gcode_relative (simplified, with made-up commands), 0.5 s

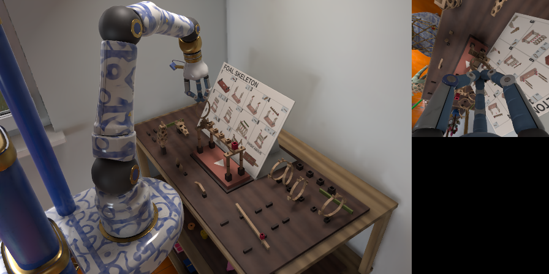R 489 222 276, 10 -1 -100, 99 -13 10, 2, tips 0 -9 146, 8 4 146, -8 4 147. Base. Camera -122 -633 833, 48 66 -57, 78 -62 -6

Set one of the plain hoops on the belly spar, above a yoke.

G91 G1 X0.9 Y-0.2 Z5.5 A0.0 B0.0 C0.0 S0.0
